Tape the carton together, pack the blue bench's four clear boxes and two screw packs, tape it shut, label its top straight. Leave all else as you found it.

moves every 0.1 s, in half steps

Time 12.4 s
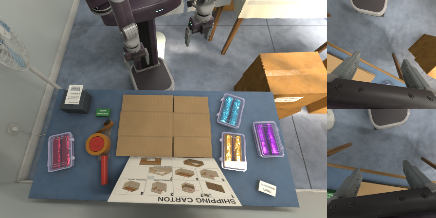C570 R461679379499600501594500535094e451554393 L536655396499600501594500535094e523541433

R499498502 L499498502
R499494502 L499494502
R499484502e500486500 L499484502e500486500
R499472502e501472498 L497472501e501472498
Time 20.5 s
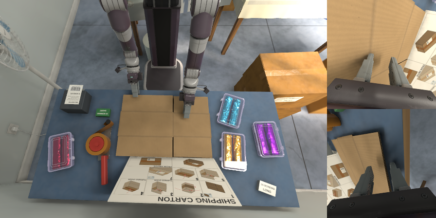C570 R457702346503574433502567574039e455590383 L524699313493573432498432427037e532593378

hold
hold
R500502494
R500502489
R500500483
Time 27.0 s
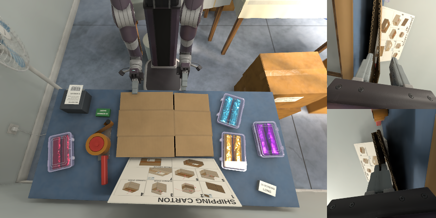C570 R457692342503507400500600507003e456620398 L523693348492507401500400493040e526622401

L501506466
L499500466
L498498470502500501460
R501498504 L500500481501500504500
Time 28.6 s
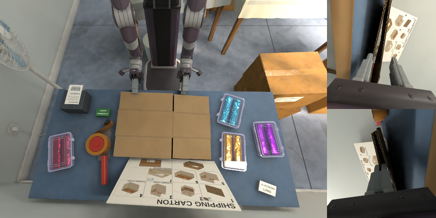C570 R457692342503507400500600507003e456620398 L523693343489507401507401492040e529622399

L502472501499500497500
hold
hold
L499498502
L500498500
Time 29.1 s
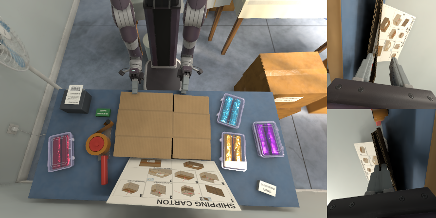C570 R457693342503507400500600507003e456620398 L523691343489507401506401492040e529619398

L500496489
L499492478
L500494470
L500498468499500502460
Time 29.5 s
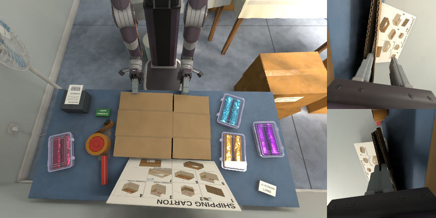C570 R457693342503507400500600507003e456620398 L523690338489507401507401493040e529618396

L500504483
L499506497499500504500
L499510504500500506500
L499512504500500506500
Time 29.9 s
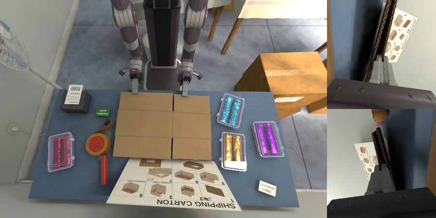C570 R457692342502507400501600507003e456620398 L523693336489507401510401492003e530621397

L499512502501500504500
L499508502
hold
hold
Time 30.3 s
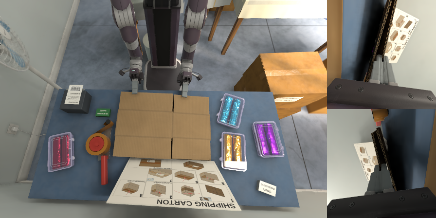C570 R457693342502507400500600507003e456620398 L523695336489507401512401492003e530623398

R499496502496498499500
hold
hold
hold
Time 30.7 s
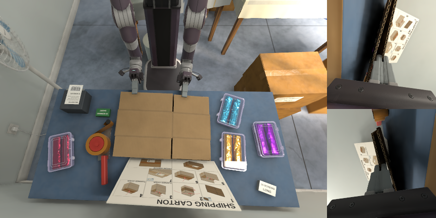C570 R457692342503507400500600507003e456620399 L523695336489507401512401492003e530622398

R503456503515498499500 L498458506515498501500
R504416508530498498500 L498418512532498500500
R504398508537500498500 L497398514536498500500
R505400510534500499500 L497400516536498500500
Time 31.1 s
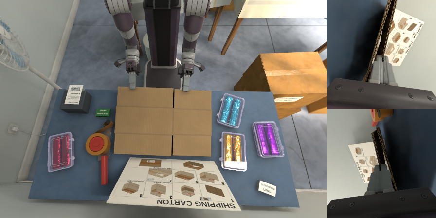C570 R457677343503529404501596529003e457596389 L523679339491529405512405470003e528599389

R505400510534500499500 L495400515536498500500
R507404511536498500500 L494404517537500498500
R507410511536498500500 L493410519539500499500
R507412511536498500500 L493412519538500501500
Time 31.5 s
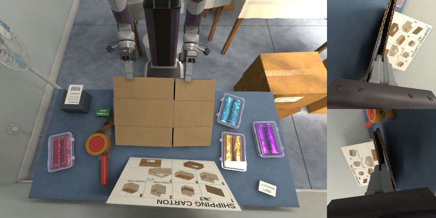C570 R457657345503554416501584554003e457561387 L523659343493554416511417445003e526564386

R507416511539498499500 L491416520538502501500
R509420512539498499500 L491420520538502501500
R509426512537498498500 L492426518538502501500
R509430512537498498500 L493430514538504501500
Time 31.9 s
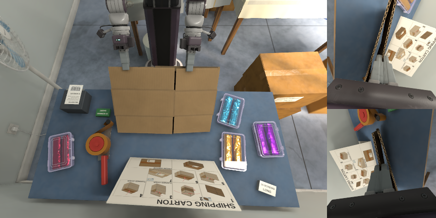C570 R457643347503574432502568574003e454531396 L523645346495573432512433427003e528534394

R511436512537496498500 L493436514539504503500
R511440512539496497500 L493442514539504503500
R509448512539496497500 L492448512539504503500
R511452512537496496500e493476519 L492454512539502503500e507454515
